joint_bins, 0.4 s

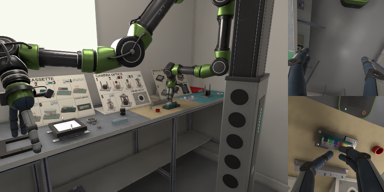R joints -3 -7 100 -36 -83 -98, 438 -258 68, 4 6 -100, -24 97 5, 12, tips 0 -15 145, 12 14 147, -12 13 147. L joints 65 32 64 -38 -110 -74, 253 741 165, 0 0 -100, -100 0 0, 126, tips 0 75 145, 12 -74 147, -12 -74 147. Torso joints 814. Base. Camera -284 863 379, 65 -73 -21, -75 -66 -1

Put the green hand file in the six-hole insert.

116 175 75 125 116 154 25 128 128 128 128 128 128 128 128 128 128 128 128 128 128 128 255 128 128 128 128 128 128 128 128 128 128 128 128 128
